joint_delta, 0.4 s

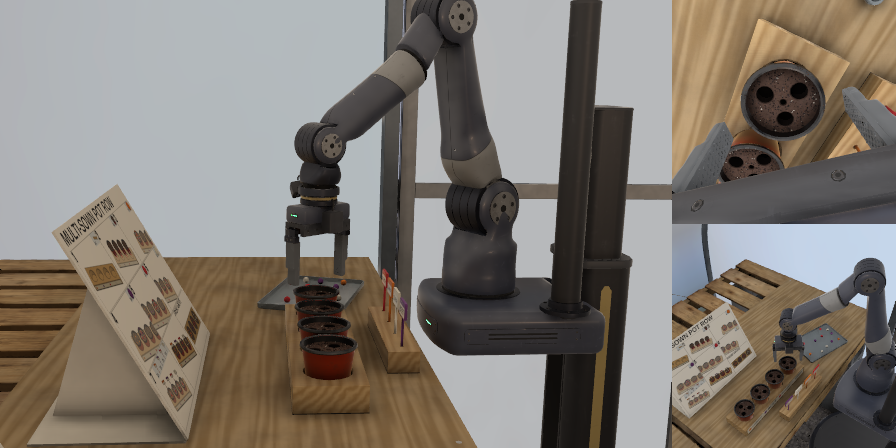R joints -27 23 102 0 54 77, 394 167 112, 1 0 -100, -77 -64 -1, 100. Torso joints 514. Base. Camera 501 1541 447, -10 -98 -18, -100 10 2

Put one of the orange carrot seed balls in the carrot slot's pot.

R506480498500523494460 B500500500
